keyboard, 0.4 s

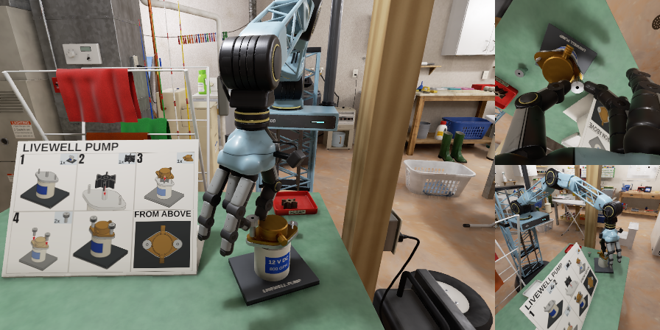R 7 281 460, 0 100 0, -69 0 -72, 21, tips 0 -24 175, 30 95 177, 0 21 178, -30 95 176. Base. Camera 1316, 0 36 93, 100 1 0

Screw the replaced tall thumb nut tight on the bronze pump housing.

> e39 l1 x14
